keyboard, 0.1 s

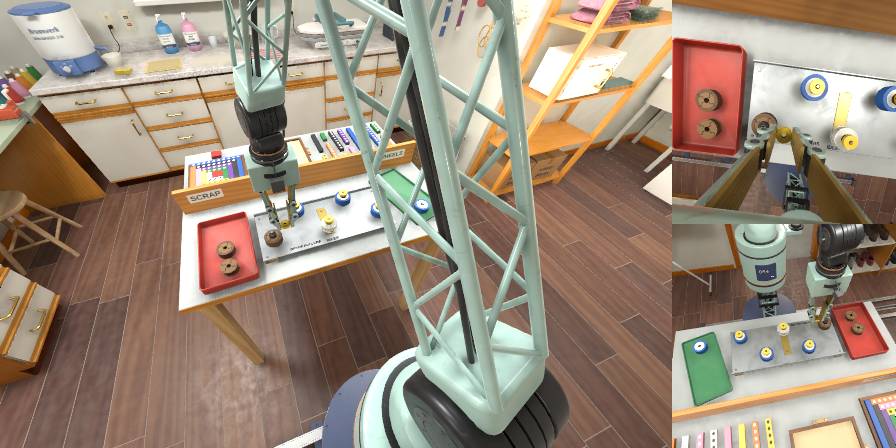R -161 604 530, -1 100 0, 94 1 33, 30. Camera 707, 0 76 65, 100 0 0

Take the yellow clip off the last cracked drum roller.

> d10 f15 w3 x11
